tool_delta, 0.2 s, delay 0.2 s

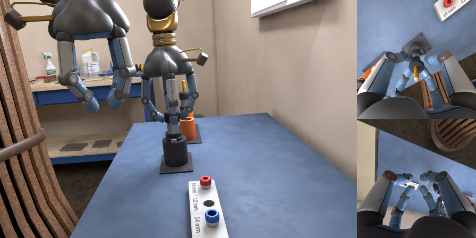R -148 88 466, 0 100 0, 42 0 91, 32, tips 0 -26 179, 26 0 179, 0 26 179, -26 0 178. L -34 185 679, 1 100 -1, 14 -1 -99, 35, tips 0 28 178, 27 1 178, 1 -27 178, -28 1 178. Camera 330, -2 28 96, 100 9 0

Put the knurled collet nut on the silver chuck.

R500500500500500500501i500500500m500500500r500500500 L500499502501500499505t500503501i503500501m500497501r497500501
